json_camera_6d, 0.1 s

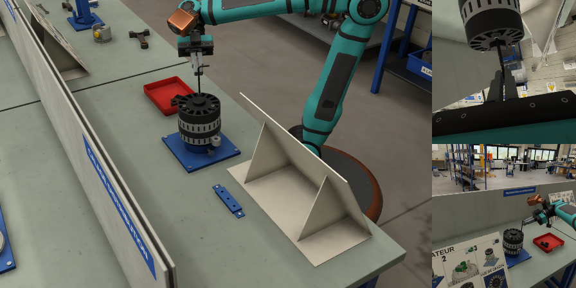R -54 -225 1343, 12 89 -44, 99 -8 10, 5. Base. Camera 894, -1 -79 -61
{"arm": {"position": [-0.054, -0.225, 1.343], "rotation": [-0.052, 0.451, 0.891, 0.992, -0.081, 0.100], "gripper": 0.005}, "base": [0.000, 0.000, 0.000]}

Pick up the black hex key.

{"arm": {"position": [-0.053, -0.223, 1.344], "rotation": [-0.002, 0.441, 0.898, 1.000, -0.013, 0.009], "gripper": 0.000}, "base": [0.000, 0.000, 0.000]}
